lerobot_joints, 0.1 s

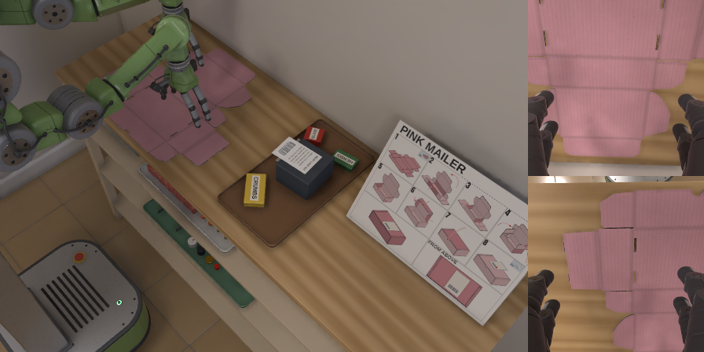R joints -5 -7 68 42 134 129 49, 531 -159 991, 0 0 -100, 0 100 0, 126, tips 18 -74 147, 18 74 147, -18 74 147, -18 -74 147. L joints -17 52 8 32 143 113 71, 657 17 996, 0 0 -100, 0 100 0, 126, tips 18 74 147, 18 -74 147, -18 -74 147, -18 74 147. Torso joints 842. Base. Camera -74 -1092 2110, 42 43 -80, 71 -70 0
{"right_j1.pos": -4.9, "right_j2.pos": -6.9, "right_j3.pos": 67.7, "right_j4.pos": 42.0, "right_j5.pos": 133.8, "right_j6.pos": 128.9, "right_j7.pos": 48.6, "right_grip.pos": 100, "right_thumb_x.pos": 18.4, "right_thumb_y.pos": -73.8, "right_thumb_z.pos": 146.7, "right_index_x.pos": 18.4, "right_index_y.pos": 73.7, "right_index_z.pos": 146.7, "right_middle_x.pos": -18.4, "right_middle_y.pos": 73.7, "right_middle_z.pos": 146.7, "right_ring_x.pos": -18.4, "right_ring_y.pos": -73.7, "right_ring_z.pos": 146.7, "left_j1.pos": -17.5, "left_j2.pos": 51.9, "left_j3.pos": 8.3, "left_j4.pos": 32.4, "left_j5.pos": 142.9, "left_j6.pos": 113.2, "left_j7.pos": 70.5, "left_grip.pos": 100, "left_thumb_x.pos": 18.4, "left_thumb_y.pos": 74.0, "left_thumb_z.pos": 146.6, "left_index_x.pos": 18.4, "left_index_y.pos": -74.1, "left_index_z.pos": 146.5, "left_middle_x.pos": -18.4, "left_middle_y.pos": -74.1, "left_middle_z.pos": 146.5, "left_ring_x.pos": -18.4, "left_ring_y.pos": 74.0, "left_ring_z.pos": 146.6, "t1.pos": 842.2, "forward.pos": 0.0, "left.pos": 0.0, "turn_left.pos": 0.0}

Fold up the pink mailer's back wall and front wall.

{"right_j1.pos": -4.6, "right_j2.pos": -5.7, "right_j3.pos": 61.5, "right_j4.pos": 43.4, "right_j5.pos": 137.6, "right_j6.pos": 122.8, "right_j7.pos": 52.2, "right_grip.pos": 100, "right_thumb_x.pos": 18.4, "right_thumb_y.pos": -73.8, "right_thumb_z.pos": 146.7, "right_index_x.pos": 18.4, "right_index_y.pos": 73.6, "right_index_z.pos": 146.7, "right_middle_x.pos": -18.4, "right_middle_y.pos": 73.6, "right_middle_z.pos": 146.7, "right_ring_x.pos": -18.4, "right_ring_y.pos": -73.6, "right_ring_z.pos": 146.7, "left_j1.pos": -18.3, "left_j2.pos": 45.7, "left_j3.pos": 7.8, "left_j4.pos": 38.3, "left_j5.pos": 145.2, "left_j6.pos": 105.4, "left_j7.pos": 74.8, "left_grip.pos": 100, "left_thumb_x.pos": 18.4, "left_thumb_y.pos": 74.0, "left_thumb_z.pos": 146.6, "left_index_x.pos": 18.4, "left_index_y.pos": -74.1, "left_index_z.pos": 146.5, "left_middle_x.pos": -18.4, "left_middle_y.pos": -74.1, "left_middle_z.pos": 146.5, "left_ring_x.pos": -18.4, "left_ring_y.pos": 74.1, "left_ring_z.pos": 146.5, "t1.pos": 842.1, "forward.pos": -0.1, "left.pos": 0.0, "turn_left.pos": 0.0}
